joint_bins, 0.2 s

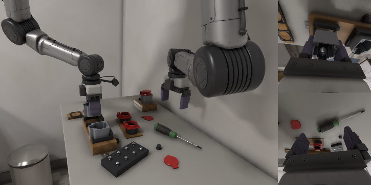R joints -8 15 -20 106 11 -93 58, 319 -199 133, 0 0 -100, -57 -82 0, 94. L joints 26 32 -97 108 23 -75 44, 197 104 99, 0 0 -100, -71 -70 -1, 52. Torso joints 629. Base. Camera -353 -271 372, 91 30 -30, 33 -94 4

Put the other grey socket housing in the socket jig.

128 128 128 128 128 128 128 255 127 127 128 125 127 130 127 116 128 128 128 128
